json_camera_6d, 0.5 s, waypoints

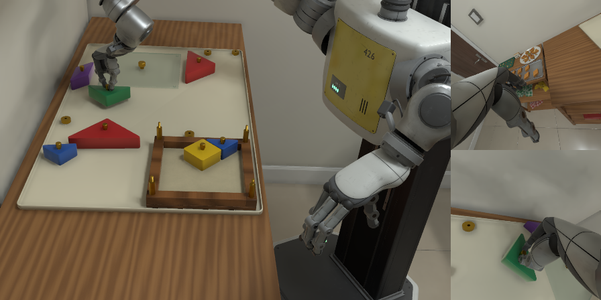R -339 -190 1537, -6 82 57, -80 -38 47, 2, tips 16 37 134, 17 62 135, 7 49 68, -11 45 61. L 184 124 853, -6 82 57, 90 -20 39, 104, tips 9 10 133, 25 -112 135, 6 -113 135, -11 -113 131. Base. Camera 810, 6 -82 -57
{"right": {"position": [-0.339, -0.190, 1.537], "rotation": [-0.603, 0.426, -0.674, -0.796, -0.382, 0.470], "gripper": 0.002, "thumb": [0.016, 0.037, 0.134], "index": [0.017, 0.062, 0.135], "middle": [0.007, 0.049, 0.068], "ring": [-0.011, 0.045, 0.061]}, "left": {"position": [0.184, 0.124, 0.853], "rotation": [-0.433, -0.536, 0.725, 0.899, -0.200, 0.389], "gripper": 0.104, "thumb": [0.009, 0.010, 0.133], "index": [0.025, -0.112, 0.135], "middle": [0.006, -0.113, 0.135], "ring": [-0.011, -0.113, 0.131]}, "base": [0.000, 0.000, 0.000]}

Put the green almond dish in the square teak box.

{"right": {"position": [-0.330, -0.225, 1.502], "rotation": [-0.596, 0.426, -0.681, -0.801, -0.382, 0.462], "gripper": 0.000, "thumb": [0.017, 0.051, 0.130], "index": [0.019, 0.050, 0.132], "middle": [0.007, 0.049, 0.068], "ring": [-0.011, 0.047, 0.060]}, "left": {"position": [0.184, 0.124, 0.853], "rotation": [-0.434, -0.534, 0.725, 0.899, -0.205, 0.387], "gripper": 0.104, "thumb": [0.009, 0.010, 0.133], "index": [0.025, -0.112, 0.135], "middle": [0.006, -0.113, 0.135], "ring": [-0.011, -0.113, 0.131]}, "base": [0.000, 0.000, 0.000]}
